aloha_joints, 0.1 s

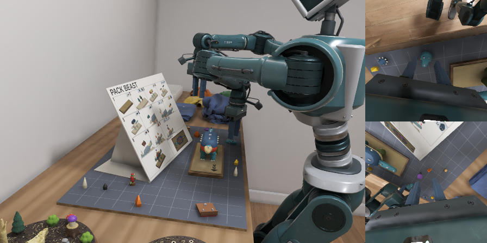R joints 100 33 -96 95 -82 90 -5, 479 -128 199, 0 0 -100, 92 -40 0, 30. L joints 88 -16 -108 81 -89 73 -87, 325 -164 49, 1 0 -100, 8 100 0, 43. Torso joints 407. Base. Camera -64 1092 461, 43 -86 -28, -89 -46 7
[1.539, -0.288, -1.880, 1.412, -1.559, 1.270, -1.515, 0.39, 1.748, 0.575, -1.667, 1.651, -1.423, 1.563, -0.087, 0.27, 0.407, 0.000, 0.000, 0.000]

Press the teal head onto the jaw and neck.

[1.507, -0.293, -1.903, 1.384, -1.570, 1.251, -1.541, 0.39, 1.748, 0.575, -1.667, 1.651, -1.423, 1.563, -0.087, 0.27, 0.407, 0.000, 0.000, 0.000]
